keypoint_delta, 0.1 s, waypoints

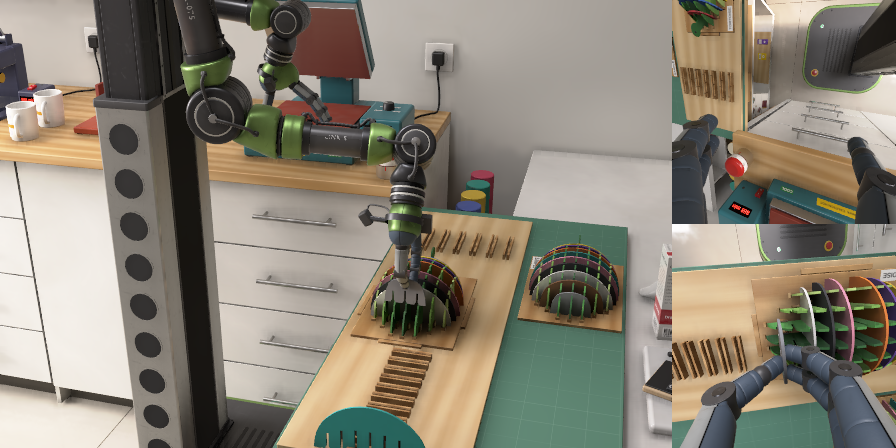R 112 736 1431, 2 100 8, 29 -9 95, 0, tips 0 -7 144, 12 7 146, -12 7 147. L -101 599 1926, 29 95 -9, -91 31 28, 126, tips 0 75 145, 12 -74 147, -12 -74 147. Base. Camera 859, -1 40 92, 100 2 0

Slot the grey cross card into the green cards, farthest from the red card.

R500522500500500497500501498t500516492i500486494m500486493 L498501500505500500503496499 B500500500
